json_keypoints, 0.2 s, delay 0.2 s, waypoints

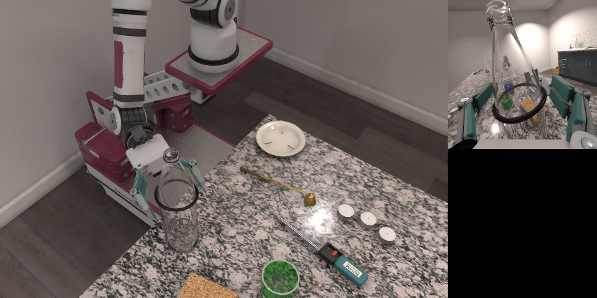R 623 -579 1103, 93 -37 -1, -37 -91 -19, 102. Camera 986 -895 1752, -41 54 -74, 79 61 0
{"arm": {"points": [511.8, -534.0, 1103.9, 645.5, -523.4, 1114.9, 600.7, -634.2, 1091.7]}}

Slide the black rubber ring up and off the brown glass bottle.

{"arm": {"points": [510.5, -536.6, 1112.3, 642.9, -529.6, 1135.5, 600.8, -633.2, 1087.2]}}
